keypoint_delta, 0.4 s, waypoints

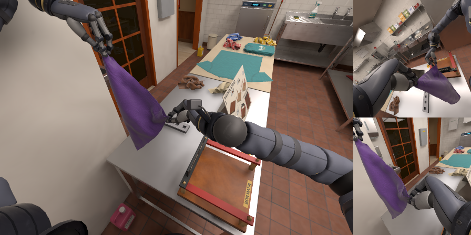R -25 348 344, -75 64 18, 10 -15 98, 0, tips 14 41 125, 17 52 126, 6 45 63, -10 43 56, -22 42 51. L -210 157 429, 31 95 -2, -95 31 5, 0, tips 13 -41 125, 24 -49 125, 6 -51 126, -10 -43 56, -22 -42 51. Base. Head 14 45. Camera 694, 0 71 71, 100 0 0

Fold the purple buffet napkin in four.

R487453494543540504543536513t502513495i502488496m500500500r500500500l500500500 L475531509499500516498500526t503487496i498505498m499506497r500500500l500500500 B500500500
